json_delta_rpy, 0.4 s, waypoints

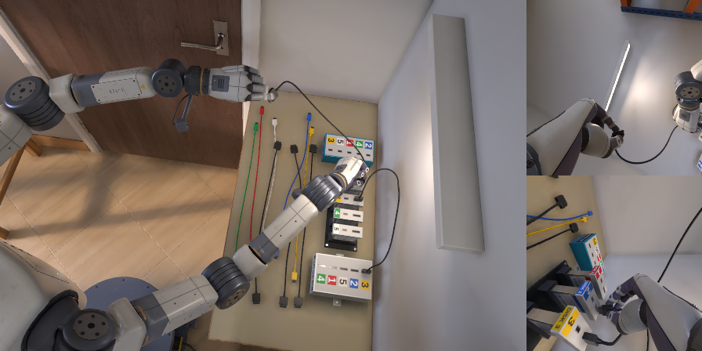R 762 -530 945, 33 -64 -69, 92 39 7, 1, tips 14 39 123, 24 55 126, 5 55 125, -10 43 56, -22 42 51. L 695 -244 1229, 63 -58 -52, 13 73 -67, 0, tips 15 -38 124, 16 -57 125, 6 -46 62, -10 -43 56, -22 -42 51. Base. Camera 207 -480 2000, 37 17 -91, 50 -86 4

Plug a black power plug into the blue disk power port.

{"right": {"position": {"x": -3.1, "y": -0.3, "z": 1.0}, "rotation": {"roll": -0.1, "pitch": -10.3, "yaw": 1.7}, "grip": 0.00, "thumb": {"thumb_x": 3.9, "thumb_y": 23.7, "thumb_z": -10.7}, "index": {"index_x": -3.2, "index_y": -14.2, "index_z": -6.0}, "middle": {"middle_x": 0.3, "middle_y": -11.7, "middle_z": -6.1}, "ring": {"ring_x": -0.3, "ring_y": -0.6, "ring_z": 0.1}, "little": {"little_x": 0.4, "little_y": 0.0, "little_z": 0.0}}, "left": {"position": {"x": -0.2, "y": -0.2, "z": 0.2}, "thumb": {"thumb_x": 1.0, "thumb_y": -8.9, "thumb_z": -2.9}, "index": {"index_x": 1.3, "index_y": 9.4, "index_z": -3.2}, "middle": {"middle_x": 0.0, "middle_y": -0.1, "middle_z": 0.0}, "ring": {"ring_x": -0.1, "ring_y": -0.2, "ring_z": -0.2}, "little": {"little_x": 0.4, "little_y": 0.0, "little_z": 0.0}}}
